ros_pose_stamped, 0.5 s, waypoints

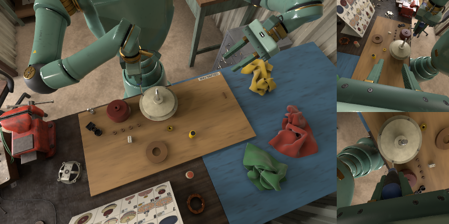R 364 -64 228, 0 -1 -100, 98 -21 0, 29. L 501 237 359, -1 -71 -70, -100 1 0, 45. Base. Camera 770 -78 801, -36 13 -93, 34 94 0
right_pose: {position: {x: 0.3636, y: -0.0638, z: 0.2282}, orientation: {x: 0.778, y: 0.629, z: -0.002, w: 0.003}}
right_gripper: {position: 0.0288}
left_pose: {position: {x: 0.5013, y: 0.2371, z: 0.3593}, orientation: {x: 0.649, y: -0.655, z: 0.271, w: 0.275}}
left_gripper: {position: 0.0453}
base: {forward: 0.0000, left: 0.0000, turn_left: 0.000}

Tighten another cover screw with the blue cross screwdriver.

right_pose: {position: {x: 0.3629, y: -0.0617, z: 0.2171}, orientation: {x: 0.656, y: 0.755, z: -0.002, w: 0.003}}
right_gripper: {position: 0.0189}
left_pose: {position: {x: 0.5014, y: 0.2376, z: 0.3594}, orientation: {x: 0.651, y: -0.654, z: 0.271, w: 0.273}}
base: {forward: 0.0003, left: -0.0004, turn_left: 0.000}
